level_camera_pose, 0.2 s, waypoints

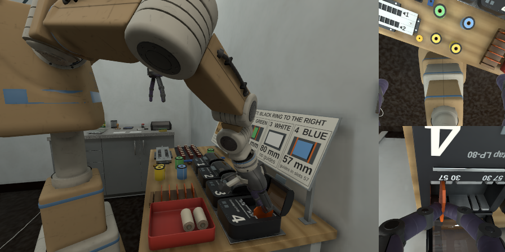R 201 296 423, 41 89 17, -21 -9 97, 0, tips 0 -6 145, 0 7 146. L -150 4 783, 0 100 0, 55 0 -84, 126, tips 0 75 146, 0 -74 147. Base. Camera 367, 0 16 99, 100 1 0
R550574356541589517479491597000t500500500i500500500 L463501446500600500555500416126t500500500i500500500 B500500500

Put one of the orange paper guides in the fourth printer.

R550576356541589517479491597000t500525485i500463474
